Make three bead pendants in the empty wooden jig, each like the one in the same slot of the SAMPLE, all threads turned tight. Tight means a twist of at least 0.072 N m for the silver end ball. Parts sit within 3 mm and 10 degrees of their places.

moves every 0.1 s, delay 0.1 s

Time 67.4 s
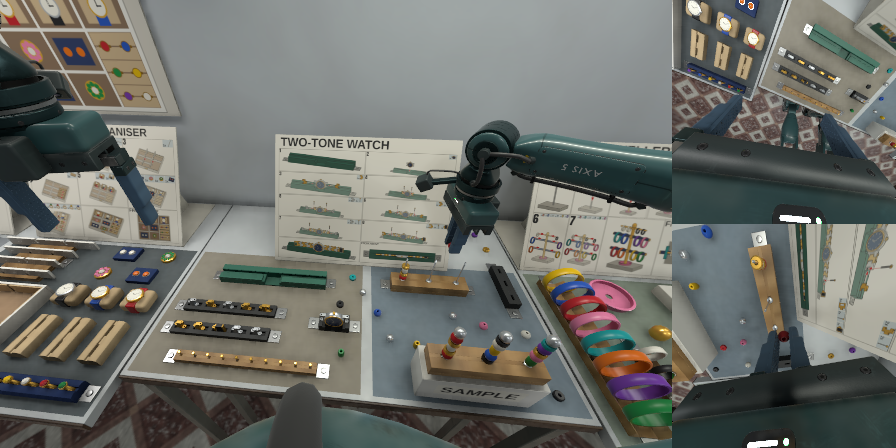C540 R552597345500600501500499600016e610539296 L424556314500600500599500512110e375523262

R453500493
R464500495
R476501497
R489501499
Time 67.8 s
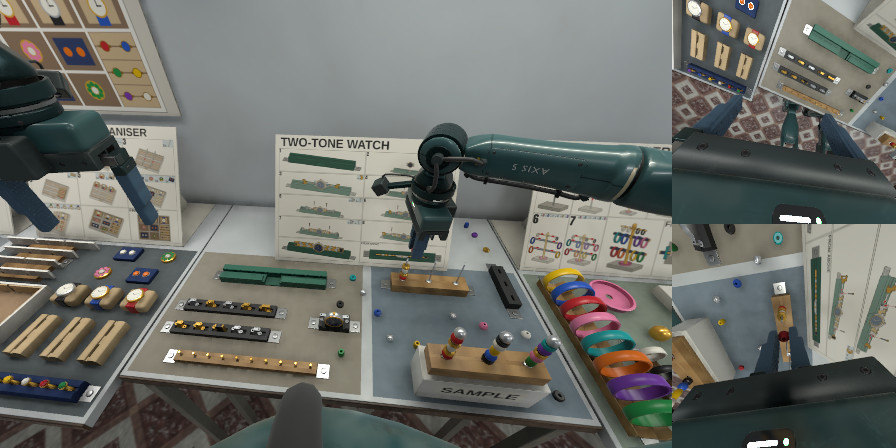C540 R536597343500600501500499600016e601539304 L424556314500600500599500512110e375523262

R497500500
hold
hold
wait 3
R500506500
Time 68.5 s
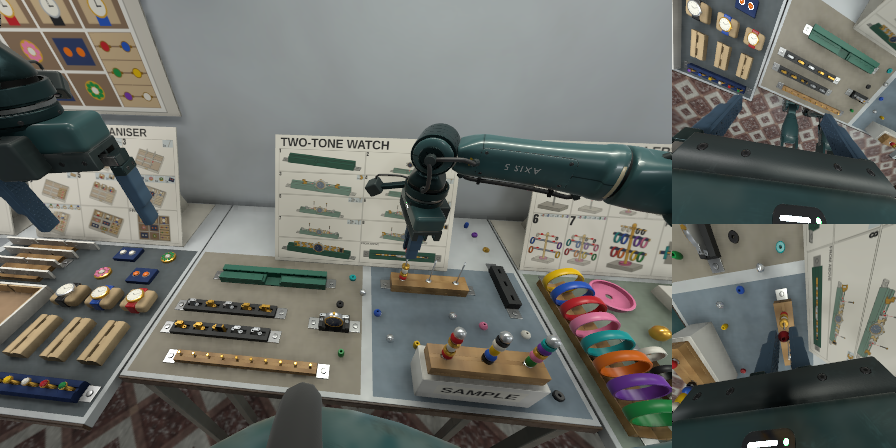C540 R535597343500600501500499600016e601539304 L424556314500600500599500512110e375523262

R500511500
R500513500
R501511501
R500512500
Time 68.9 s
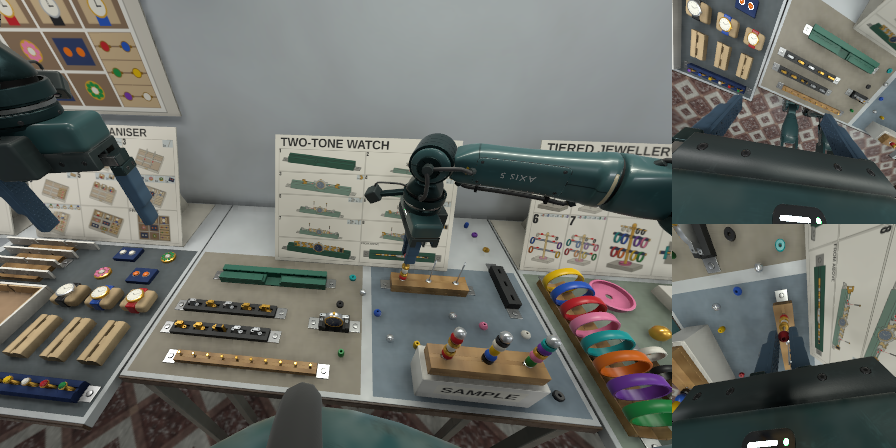C540 R535602343500600501500499600016e601541304 L424556314500600500599500512110e375523262

R500513500
R500508500
hold
R500500500
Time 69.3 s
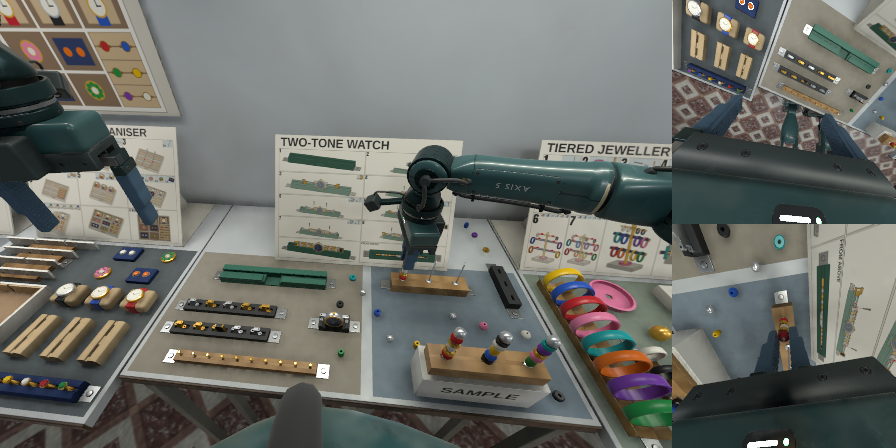C540 R535605343500600501500499600016e600543304 L424556314500600500599500512110e375523262

hold
R500500500500500500514
hold
R500500500
hold
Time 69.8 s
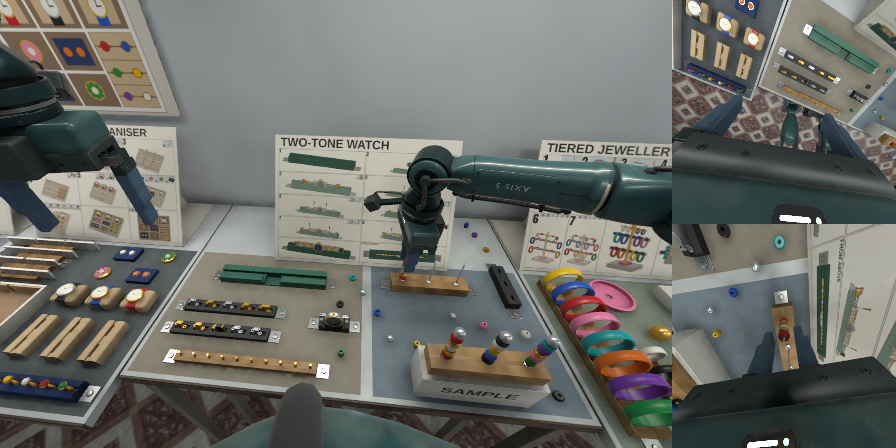C540 R535605343500600501500499600030e600543304 L424556314500600500599500512110e375523262

R500499500
R500493500
R498485500e500490500
R491479498
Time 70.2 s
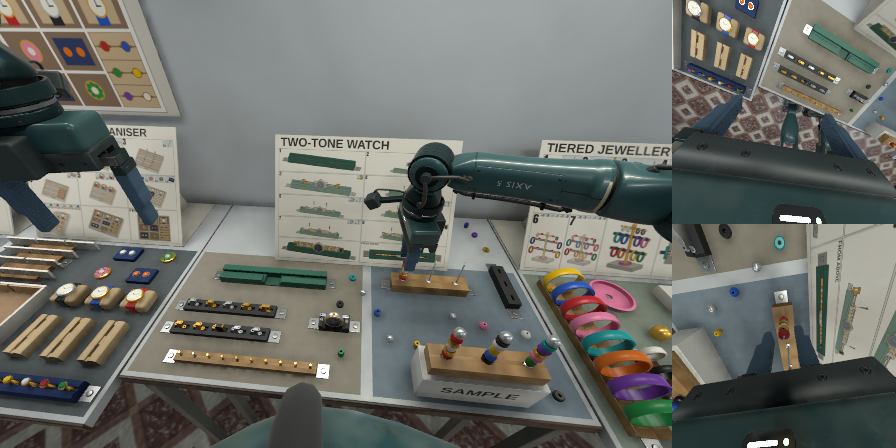C540 R535602343500600501500499600030e600541304 L424556314500600500599500512110e375523262

R481478495
R469487491
R460499490
R461515490
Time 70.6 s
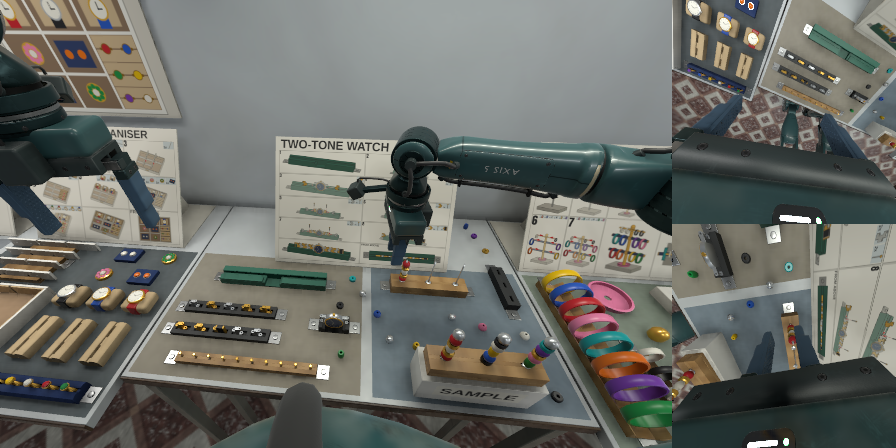C540 R525593340500600501501499600030e594535310 L426553316500600500599500511110e376519264

R468528492
R481534495
R492534497
R498527499
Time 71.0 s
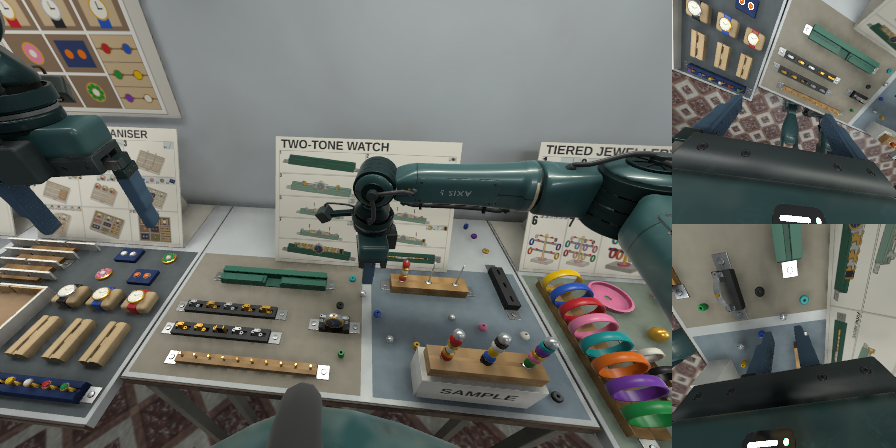C540 R515606338500600501501499600030e586541313 L426553316500600500599500511110e376519264

R499518500
R500509500
hold
hold
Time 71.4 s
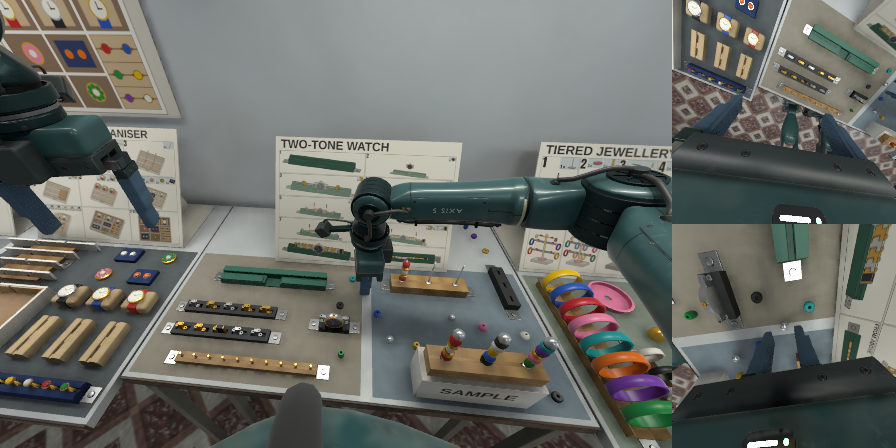C540 R515612338500600501501499600030e586544313 L426553316500600500599500511110e376519264

hold
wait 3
R500500504501505502500
R501500508501510504500e506498498
R501500509501516506500
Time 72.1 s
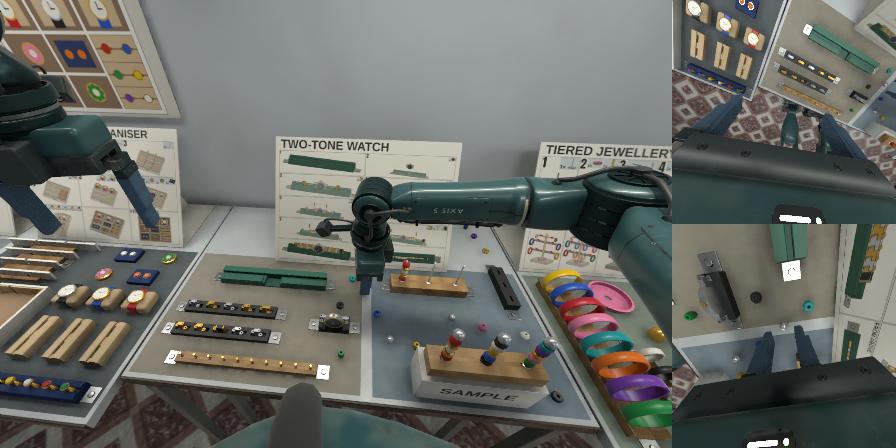C540 R515611339498600502506498600030e587544313 L426553316500600500599500511110e376520264

R501500508501522508500
R501500508503527509500
R500500508504529510500
R500499509505530510500
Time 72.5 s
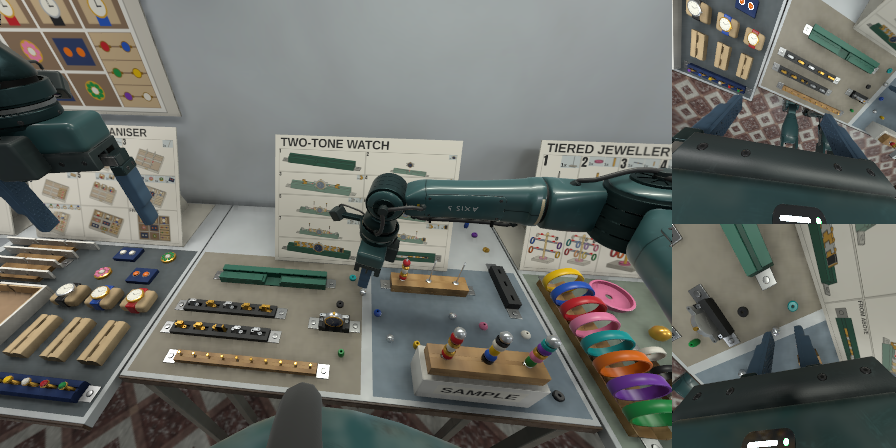C540 R514615342487599508539498592030e591549310 L424556314500600500599500512110e375523262

R501500509506530509500
R501499509508530508500
R501499509509531508500
R502499509509531507500
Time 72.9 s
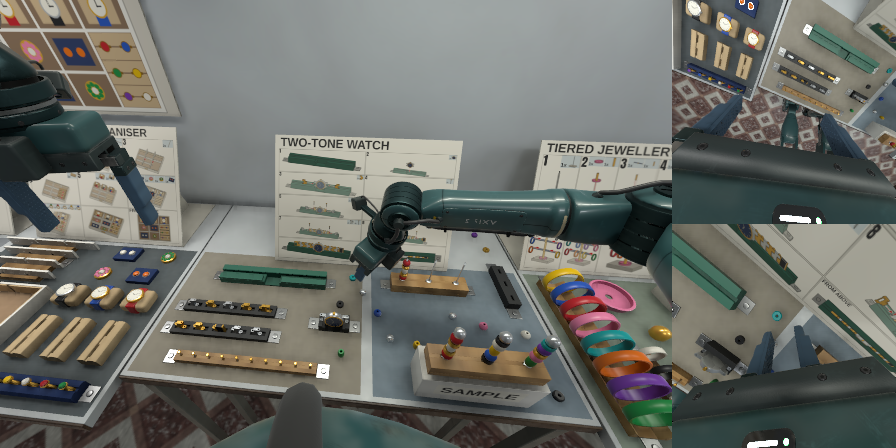C540 R514614346480595525576498565030e596551307 L424556314500600500599500512110e375523262

R502499509510530506500
R502499509510530504500
R502499509510530503500e487508506
R502499509510528502500e483506508
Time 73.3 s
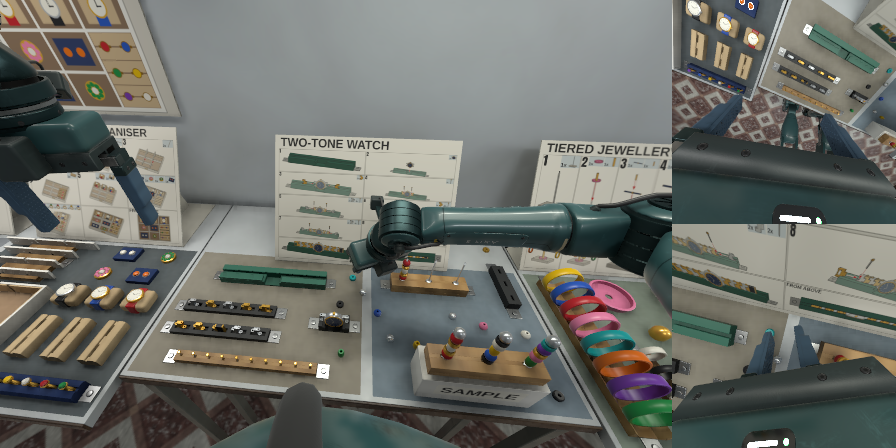C540 R515614350489588546597499525030e593555308 L424556314500600500599500512110e375523262

R502499509509524501500
R503499511507517500500
R503500511504510500500
R502500507
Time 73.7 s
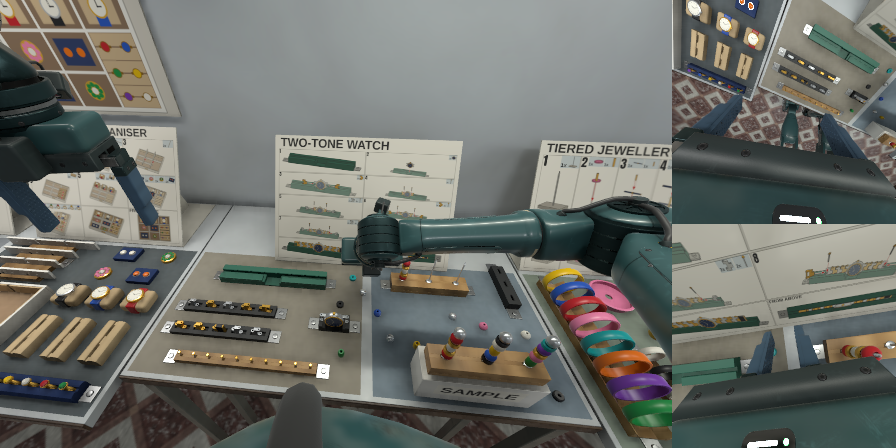C540 R516614354504582557600500494030e587557310 L424556314500600500599500512110e375523262

R500500502500501500500
hold
hold
hold
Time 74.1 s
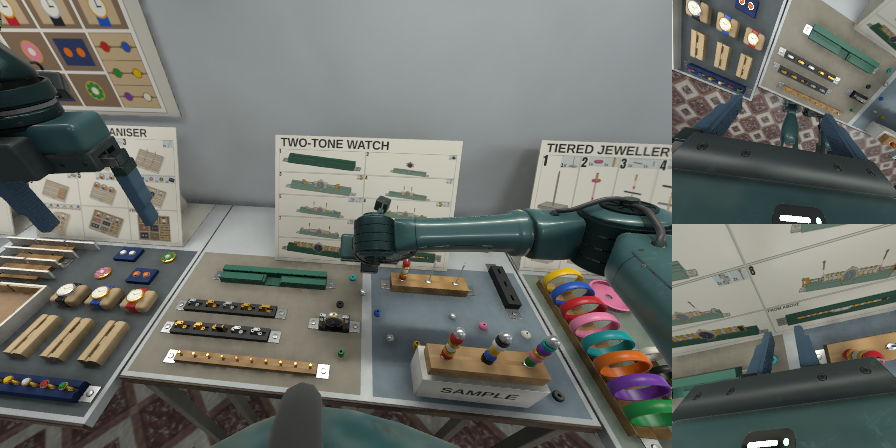C540 R516614355505582557600500491030e587557311 L424556314500600500599500512110e375523262

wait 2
R499501494496499501500
R498501488492498501500
R498501487488497501500
R497502488485495501500
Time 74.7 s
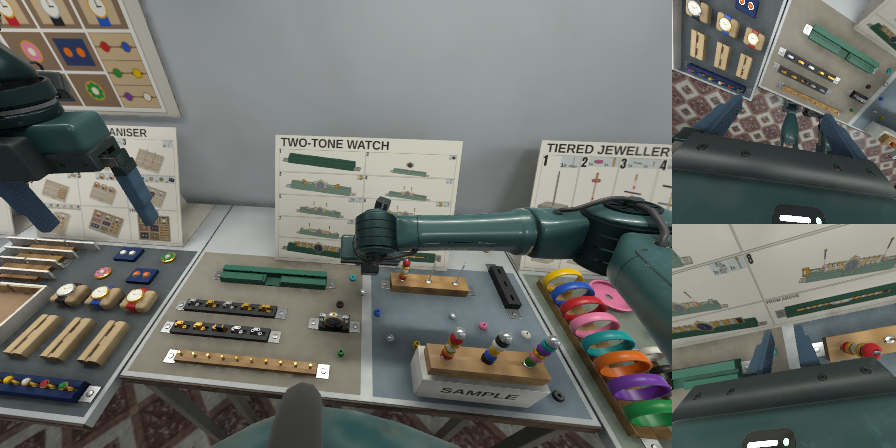C540 R515614351503587548600500494030e588557310 L424556314500600500599500512110e375523262

R497502487483495500500
R498501487483495500500
R498501487483495500500
R497501487484496500500
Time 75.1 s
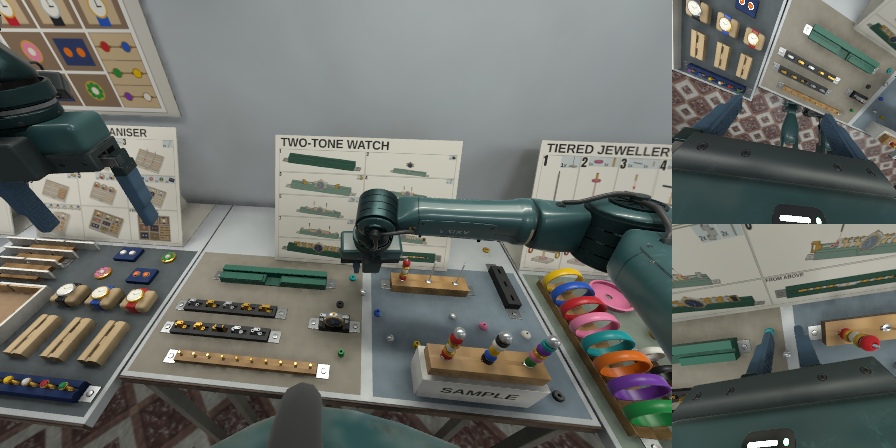C540 R514615346500597525600500502030e587556311 L424556314500600500599500512110e375523262

R497501486484496500500
R497500485484496500500
R497500485488497499500
R497501486494498499500
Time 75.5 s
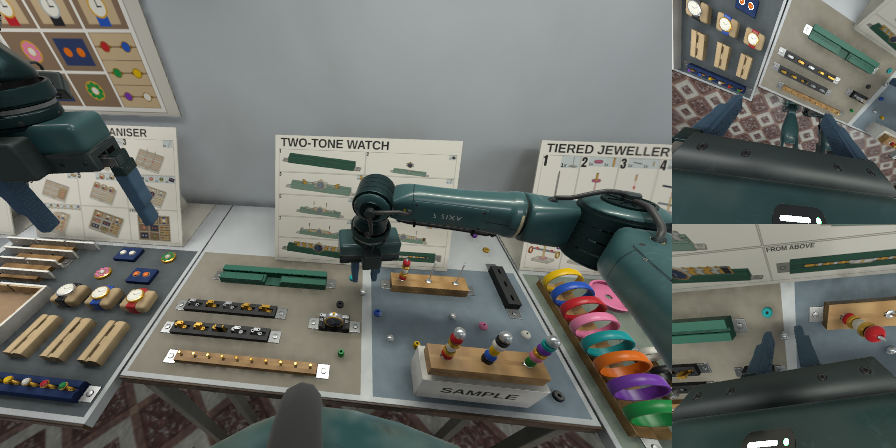C540 R513615339500600503600500508030e584556312 L424556314500600500599500512110e375523262

R499501491498499500500
R500500497
hold
hold
hold
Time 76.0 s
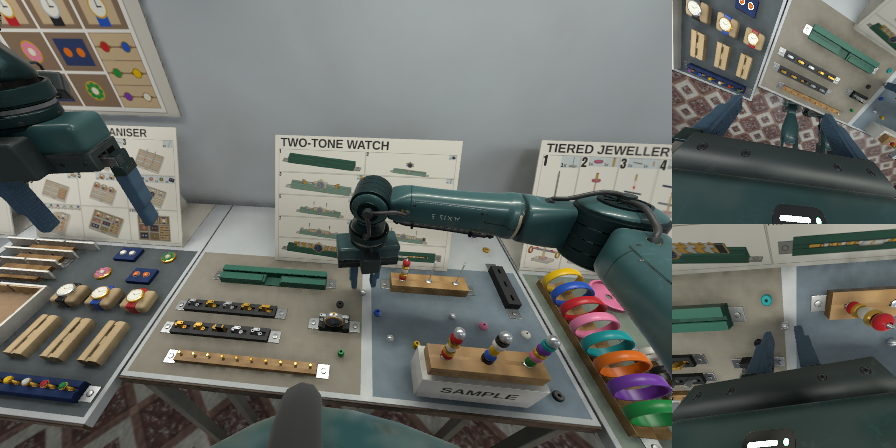C540 R513615337500600501600500509030e584557312 L424556314500600500599500512110e375523262

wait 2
R501509500499500500500e500500500
R502518500
R502520500
R501517500
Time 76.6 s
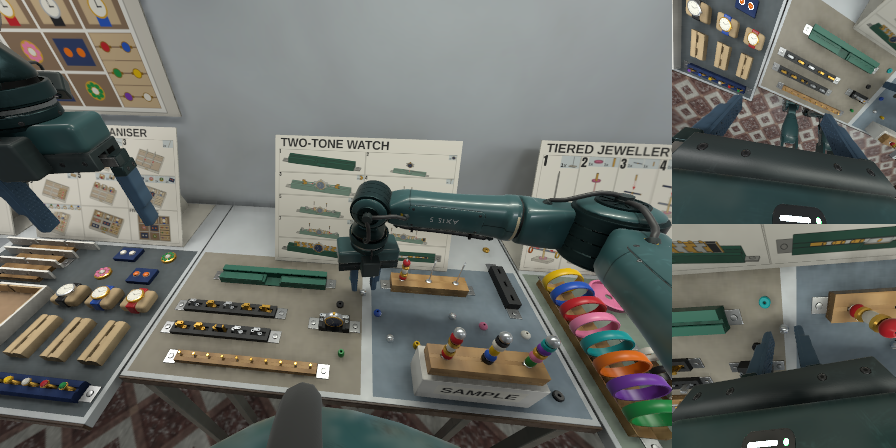C540 R513620337500600500600500509030e584558311 L424556314500600500599500512110e375524262

R500510500
hold
hold
R500500500
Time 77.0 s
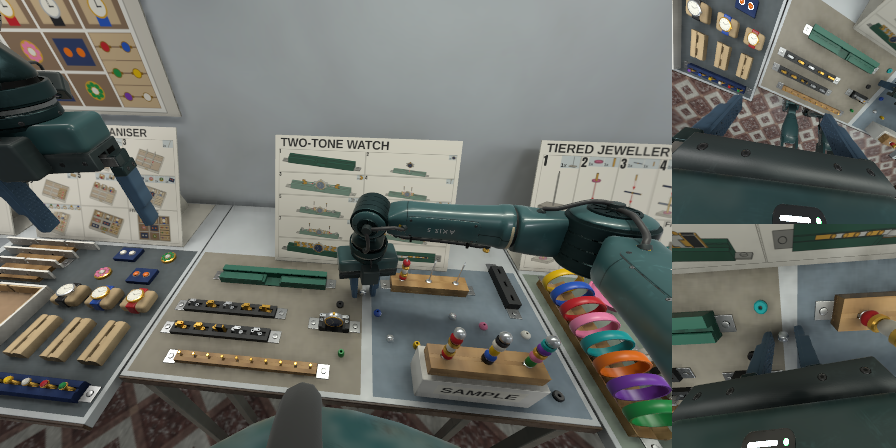C540 R513624337500600501600500509030e584560311 L424556314500600500599500512110e375523262

hold
hold
hold
R500500500500500500471
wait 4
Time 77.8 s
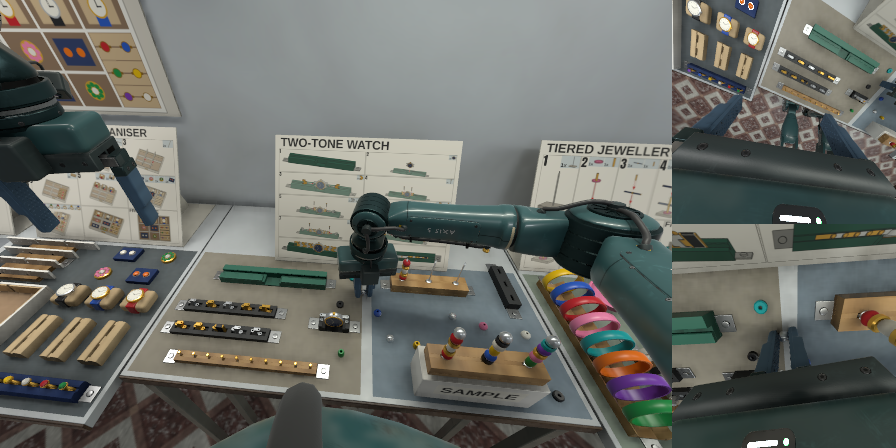C540 R513624337500600501600500509014e584560311 L424556314500600500599500512110e375524262

hold
R500495500500498500500
R500486500500494500500
R500479500500487500500
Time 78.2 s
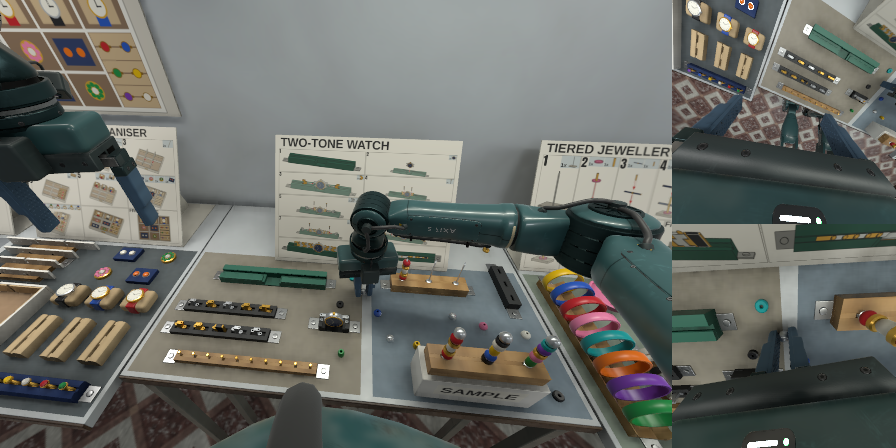C540 R513621337500600501599500513014e584558311 L424556314500600500599500512110e375523262

R500476500500478499500
R501477501500472499500
R501479500500469500500
R503481501500467500500
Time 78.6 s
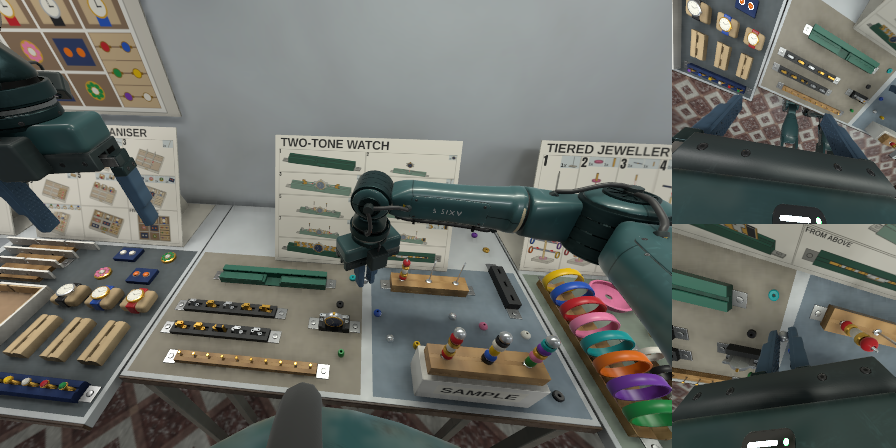C540 R514611337500600501587499550014e585553312 L424556314500600500599500512110e375524262

R504483501500466500500
R505485501499466500500
R506486502499466500500
R507488502500466500500
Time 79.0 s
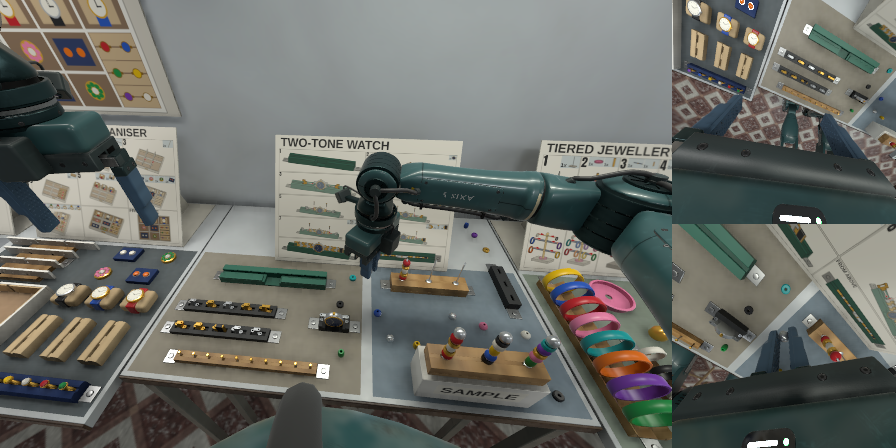C540 R516604338500600501551499586014e587549312 L424556314500600500599500512110e375524262

R508489502500466500500
R509490502500466500500
R510492503500466500500
R510494503500466500500
